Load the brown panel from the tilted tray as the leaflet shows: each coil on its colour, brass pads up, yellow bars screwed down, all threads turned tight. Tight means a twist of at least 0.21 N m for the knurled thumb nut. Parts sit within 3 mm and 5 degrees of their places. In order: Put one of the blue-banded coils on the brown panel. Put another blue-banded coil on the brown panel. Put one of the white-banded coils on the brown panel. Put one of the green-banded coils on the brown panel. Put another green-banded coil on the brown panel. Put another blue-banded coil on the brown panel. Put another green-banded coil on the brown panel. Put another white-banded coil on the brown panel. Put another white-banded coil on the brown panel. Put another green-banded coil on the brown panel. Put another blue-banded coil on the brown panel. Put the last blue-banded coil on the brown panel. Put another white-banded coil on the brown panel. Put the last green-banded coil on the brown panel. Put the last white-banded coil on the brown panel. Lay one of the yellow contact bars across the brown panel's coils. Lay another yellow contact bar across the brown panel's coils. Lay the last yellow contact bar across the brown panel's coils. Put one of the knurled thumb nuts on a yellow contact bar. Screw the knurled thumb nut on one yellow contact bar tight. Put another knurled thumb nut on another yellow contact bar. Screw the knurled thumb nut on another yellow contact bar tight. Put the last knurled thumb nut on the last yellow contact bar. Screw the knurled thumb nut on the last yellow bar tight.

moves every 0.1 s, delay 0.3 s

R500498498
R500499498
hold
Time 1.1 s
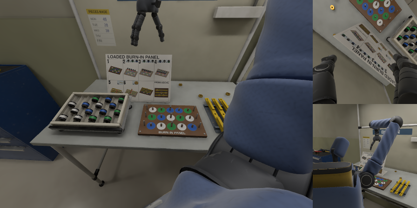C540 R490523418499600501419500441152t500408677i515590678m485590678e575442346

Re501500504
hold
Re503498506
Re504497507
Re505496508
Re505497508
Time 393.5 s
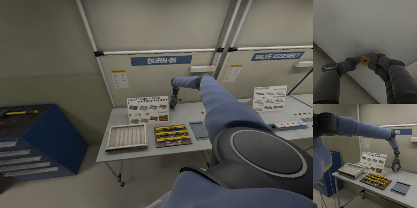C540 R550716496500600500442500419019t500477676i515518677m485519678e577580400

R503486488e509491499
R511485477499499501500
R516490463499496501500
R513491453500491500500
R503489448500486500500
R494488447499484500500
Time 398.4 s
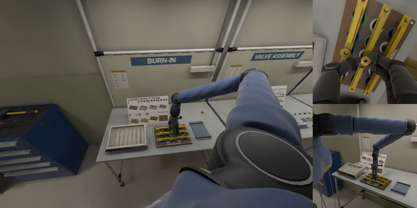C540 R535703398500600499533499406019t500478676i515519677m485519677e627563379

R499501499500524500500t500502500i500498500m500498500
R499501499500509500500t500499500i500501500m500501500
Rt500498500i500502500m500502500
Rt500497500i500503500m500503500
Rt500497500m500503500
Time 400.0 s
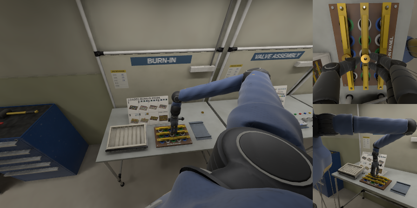C540 R535699398500600499522499402020t500478676i515520678m485521678e628562378

R500498498500451501500t500500501i500501500m500501500
R499498498500453501500t500503499i500498499m500497499e500498500
R499499498500453501500t500501500i500499500m500499500
R499499498500453500500t500503499m500498500
R500498498500453500500t500506498i500496499m500497499e500499500
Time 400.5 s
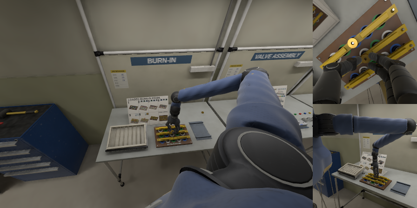C540 R535699397501600499591499458017t500480677i515519678m485519678e627561378

R500498498500453500500t500499501i500500501m500500501
R500498498500453501500
R500499498500453501500e501498499
R501499498500455500500
R500498498500471500500
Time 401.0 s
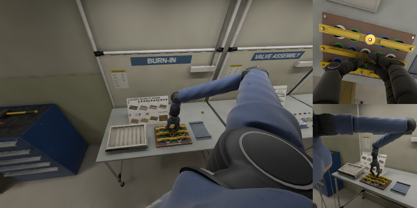C540 R534699397501600500590499544012t500483676i515517678m485517678e627561378

R500498498500489500500
hold
hold
R500502499
R500504498500503500500
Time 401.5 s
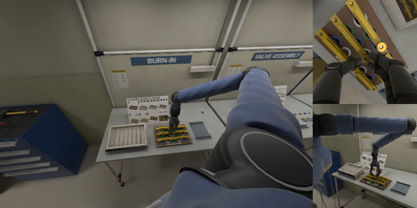C540 R535699397501600500555499583015t500481677i515518678m485518678e627560378

R499503498500520500500
R500502499500538500500
R500501499501547500500e499501500
R500501499501548499500m500499499
R500501499500548499500
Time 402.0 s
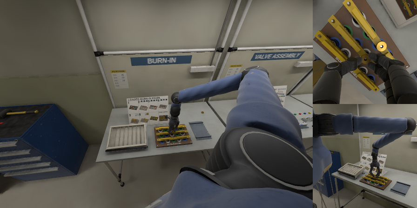C540 R534700397500600500571500571015t500481677i515518678m485519679e627561379

R500501499500549500500
R501501499500549500500
R501500498500549499500m500498500e500501500
R500501498500548499500
R500501498500548499500m500497500
